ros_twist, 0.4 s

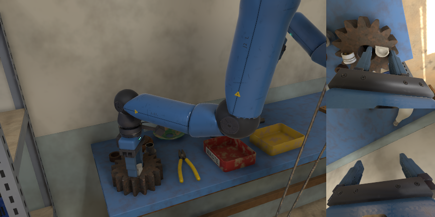R 615 -216 271, 42 0 -91, 24 96 11, 94. L 379 440 74, -1 0 -100, -82 57 1, 44. Base. Camera -359 586 595, 87 -30 -40, -35 -93 -7

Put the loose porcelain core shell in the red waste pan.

right_twist: {linear: {x: 0.000, y: 0.000, z: 0.000}, angular: {x: 0.00, y: 0.00, z: 0.00}}
right_gripper: {position: 0.094}
left_twist: {linear: {x: 0.000, y: 0.000, z: -0.001}, angular: {x: 0.00, y: -0.01, z: 0.00}}
left_gripper: {position: 0.041}
cmd_vel: {linear: {x: 0.000, y: 0.000}, angular: {z: 0.000}}
